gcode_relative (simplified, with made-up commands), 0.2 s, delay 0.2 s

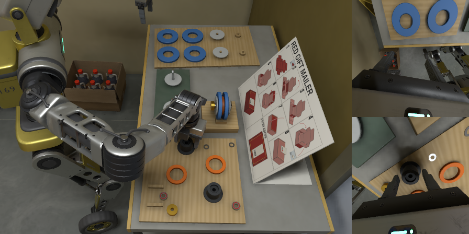R 426 -286 48, 0 0 -100, 80 -60 0, 60. L 441 323 141, 0 0 -100, -54 -84 0, 83. Base. Camera 234 -788 909, 17 57 -80, 96 -29 0

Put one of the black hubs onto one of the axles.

T1 G91 G1 X-0.1 Y0.1 Z-1.3
